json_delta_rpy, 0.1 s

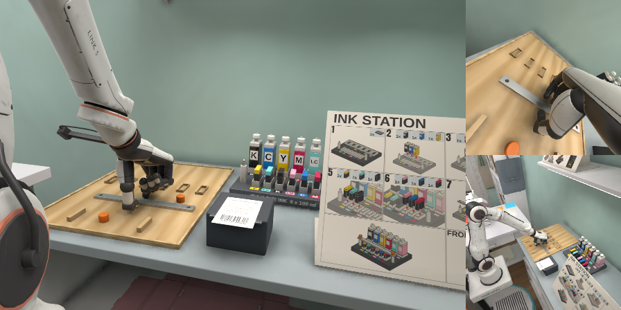R 556 136 6, 0 -1 -100, 100 2 0, 18, tips 24 38 155, 24 95 156, 9 62 105, -14 57 94, -30 56 85. Base. Camera -72 -251 347, 93 23 -28, 24 -97 2

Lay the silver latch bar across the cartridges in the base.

{"arm": {"grip": 0.08, "thumb": {"thumb_x": 0.0, "thumb_y": 1.5, "thumb_z": 0.0}, "index": {"index_x": 0.0, "index_y": -0.9, "index_z": 0.0}}}
